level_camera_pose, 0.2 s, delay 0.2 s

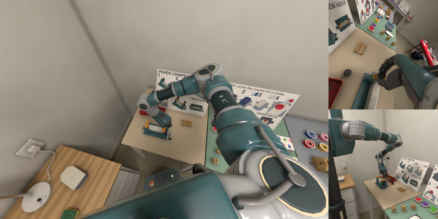R 3 652 308, 0 100 0, 91 0 -42, 20, tips 15 28 124, 24 61 125, 6 65 125, -10 43 56, -22 42 51. Base. Head -17 57. Camera 778, 0 84 54, 100 0 0
R501663327500600500591500458020t500500500i500500500m500500500r500500500l500500500 B500500500 E500500

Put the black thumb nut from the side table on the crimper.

R501664327500600501591500458004t500510498i499495498m500495499r500499500l501500500
